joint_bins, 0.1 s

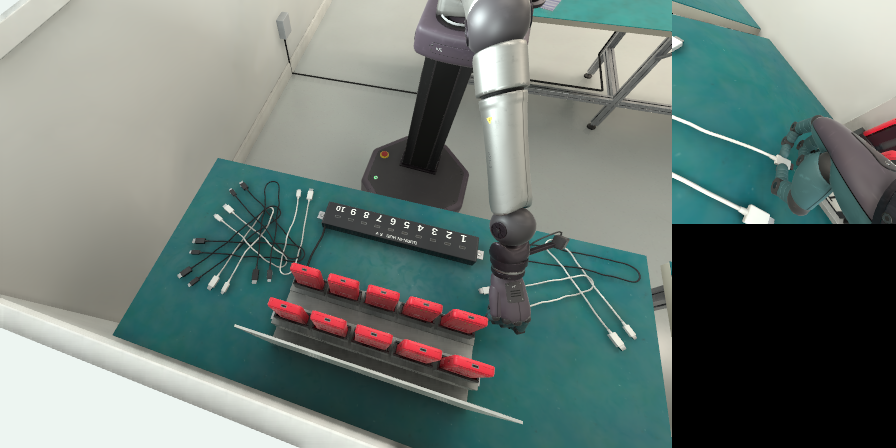R joints -11 78 20 53 -46 11 22, 747 279 22, 9 3 -100, 88 46 9, 1, tips 19 34 106, 22 56 108, 7 45 63, -10 42 57, -22 42 51. Torso joints 746. Base. Camera 985 16 754, -41 -21 -89, -35 93 -6

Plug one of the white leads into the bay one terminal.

128 128 129 128 126 128 129 1 128 128 128 128 128 128 128 128 128 128 128 128 128 128 128 128 128 128 128
